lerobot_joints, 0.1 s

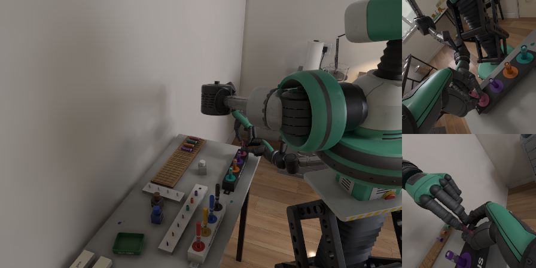R joints 26 9 -75 74 111 40 7, 467 163 73, 45 87 -21, 89 -45 1, 7, tips 16 34 124, 26 54 125, 7 56 125, -11 42 56, -22 41 51. L joints 78 32 -97 60 121 -86 -116, 472 166 109, -1 0 -100, 75 66 0, 19, tips 15 -31 124, 24 -66 125, 6 -65 125, -10 -40 60, -22 -39 54. Torso joints 323. Base. Camera -552 608 840, 82 -20 -54, -24 -97 0
{"right_j1.pos": 26.4, "right_j2.pos": 8.6, "right_j3.pos": -75.1, "right_j4.pos": 73.7, "right_j5.pos": 111.2, "right_j6.pos": 40.1, "right_j7.pos": 6.6, "right_grip.pos": 7, "right_thumb_x.pos": 15.7, "right_thumb_y.pos": 33.7, "right_thumb_z.pos": 124.1, "right_index_x.pos": 26.3, "right_index_y.pos": 54.1, "right_index_z.pos": 125.4, "right_middle_x.pos": 6.7, "right_middle_y.pos": 56.3, "right_middle_z.pos": 125.1, "right_ring_x.pos": -10.6, "right_ring_y.pos": 42.5, "right_ring_z.pos": 56.0, "right_little_x.pos": -21.9, "right_little_y.pos": 41.5, "right_little_z.pos": 51.0, "left_j1.pos": 78.1, "left_j2.pos": 32.0, "left_j3.pos": -97.1, "left_j4.pos": 60.4, "left_j5.pos": 120.9, "left_j6.pos": -85.9, "left_j7.pos": -116.1, "left_grip.pos": 20, "left_thumb_x.pos": 15.3, "left_thumb_y.pos": -31.1, "left_thumb_z.pos": 123.7, "left_index_x.pos": 23.5, "left_index_y.pos": -66.3, "left_index_z.pos": 125.1, "left_middle_x.pos": 6.0, "left_middle_y.pos": -64.7, "left_middle_z.pos": 124.8, "left_ring_x.pos": -10.1, "left_ring_y.pos": -40.4, "left_ring_z.pos": 60.2, "left_little_x.pos": -21.5, "left_little_y.pos": -39.5, "left_little_z.pos": 54.3, "t1.pos": 322.8, "forward.pos": 0.0, "left.pos": 0.0, "turn_left.pos": 0.0}

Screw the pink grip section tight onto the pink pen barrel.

{"right_j1.pos": 26.4, "right_j2.pos": 8.5, "right_j3.pos": -75.2, "right_j4.pos": 73.3, "right_j5.pos": 110.6, "right_j6.pos": 40.2, "right_j7.pos": 7.3, "right_grip.pos": 0, "right_thumb_x.pos": 19.0, "right_thumb_y.pos": 61.6, "right_thumb_z.pos": 112.1, "right_index_x.pos": 18.8, "right_index_y.pos": 34.8, "right_index_z.pos": 115.6, "right_middle_x.pos": 5.9, "right_middle_y.pos": 47.2, "right_middle_z.pos": 121.5, "right_ring_x.pos": -10.8, "right_ring_y.pos": 42.8, "right_ring_z.pos": 55.6, "right_little_x.pos": -21.2, "right_little_y.pos": 40.6, "right_little_z.pos": 51.8, "left_j1.pos": 77.2, "left_j2.pos": 44.2, "left_j3.pos": -96.7, "left_j4.pos": 75.0, "left_j5.pos": 123.1, "left_j6.pos": -66.6, "left_j7.pos": -91.8, "left_grip.pos": 21, "left_thumb_x.pos": 15.2, "left_thumb_y.pos": -29.9, "left_thumb_z.pos": 124.3, "left_index_x.pos": 23.7, "left_index_y.pos": -65.4, "left_index_z.pos": 125.4, "left_middle_x.pos": 6.5, "left_middle_y.pos": -63.9, "left_middle_z.pos": 124.8, "left_ring_x.pos": -10.1, "left_ring_y.pos": -40.8, "left_ring_z.pos": 63.7, "left_little_x.pos": -21.6, "left_little_y.pos": -39.6, "left_little_z.pos": 57.4, "t1.pos": 323.6, "forward.pos": 0.1, "left.pos": 0.0, "turn_left.pos": 0.0}
